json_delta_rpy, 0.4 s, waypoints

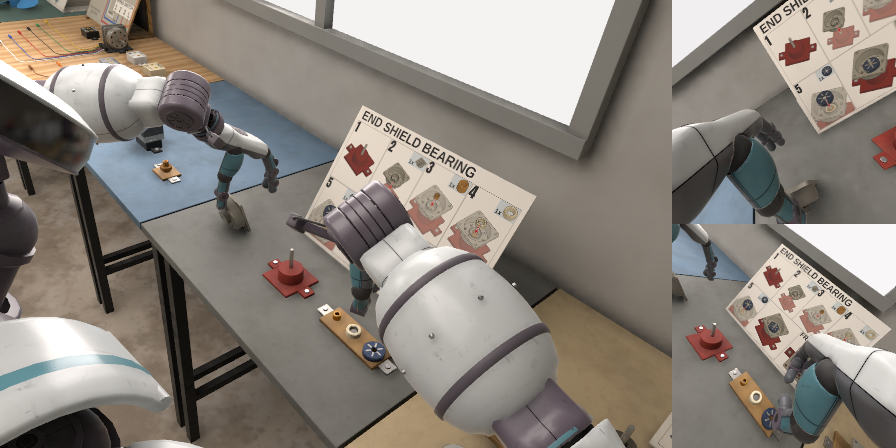R 612 -139 913, 0 0 -100, 97 24 1, 10, tips 24 37 133, 26 80 135, 8 55 93. L 698 272 883, 0 0 -100, -100 8 0, 104, tips 22 4 153, 30 -120 155, 6 -120 154. Base. Camera 83 -482 1488, 64 52 -57, 67 -73 9

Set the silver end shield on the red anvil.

{"right": {"position": {"x": -0.2, "y": 0.2, "z": 0.2}, "grip": 0.09, "thumb": {"thumb_x": -0.1, "thumb_y": 0.2, "thumb_z": -0.5}, "index": {"index_x": -0.1, "index_y": 0.4, "index_z": 0.1}, "middle": {"middle_x": 0.4, "middle_y": 0.0, "middle_z": -0.1}}, "left": {"position": {"x": -14.7, "y": 4.2, "z": -6.3}, "thumb": {"thumb_x": 0.1, "thumb_y": -0.7, "thumb_z": 0.0}, "index": {"index_x": -0.1, "index_y": -0.2, "index_z": 0.0}, "middle": {"middle_x": 0.0, "middle_y": 0.5, "middle_z": 0.0}}}
